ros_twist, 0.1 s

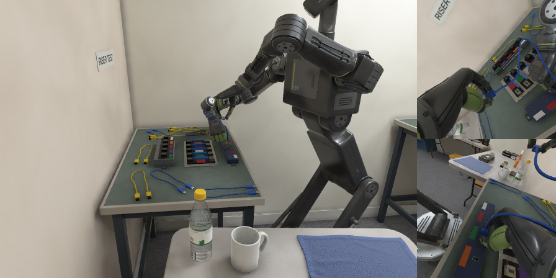R 331 -246 42, -31 13 -94, 32 95 3, 4, tips 15 34 124, 17 61 126, 6 45 63, -10 43 56, -22 42 51. L 405 -115 229, 14 8 -99, -90 42 -10, 12, tips 14 -32 124, 23 -59 125, 6 -60 125, -10 -43 56, -22 -42 51. Base. Camera 862 927 553, -33 -88 -35, -94 35 -1

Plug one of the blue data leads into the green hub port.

right_twist: {linear: {x: -0.007, y: 0.009, z: 0.016}, angular: {x: 0.00, y: 0.00, z: 0.00}}
right_gripper: {position: 0.004}
right_thumb: {thumb_x: 0.000, thumb_y: 0.000, thumb_z: 0.000}
right_index: {index_x: 0.000, index_y: 0.000, index_z: 0.000}
right_middle: {middle_x: 0.000, middle_y: -0.020, middle_z: 0.012}
right_ring: {ring_x: 0.000, ring_y: -0.013, ring_z: 0.013}
right_little: {little_x: 0.009, little_y: -0.010, little_z: 0.012}
left_twist: {linear: {x: 0.000, y: 0.000, z: 0.000}, angular: {x: 0.00, y: 0.00, z: 0.00}}
left_gripper: {position: 0.000}
left_thumb: {thumb_x: 0.016, thumb_y: 0.009, thumb_z: 0.000}
left_index: {index_x: 0.000, index_y: 0.000, index_z: 0.000}
left_middle: {middle_x: 0.000, middle_y: 0.000, middle_z: 0.000}
left_ring: {ring_x: 0.000, ring_y: 0.000, ring_z: 0.000}
left_little: {little_x: 0.000, little_y: 0.000, little_z: 0.000}
cmd_vel: {linear: {x: 0.000, y: 0.000}, angular: {z: 0.00}}
